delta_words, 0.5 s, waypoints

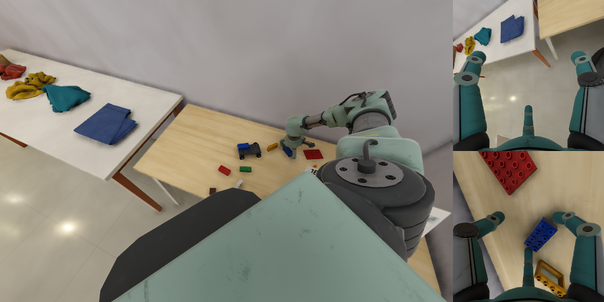R 382 728 527, 31 94 15, -85 34 -40, 89, tips 0 -53 147, 45 26 147, -46 26 147. L -565 261 -44, -5 66 75, 99 12 -4, 142, tips 0 82 147, 71 -41 147, -71 -41 147. Base. Head -32 55. Camera 757, 0 82 57, 100 0 0

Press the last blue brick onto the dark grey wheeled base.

R right 0 close 37t500520497i479487496m521488496 L right 0 B500500500
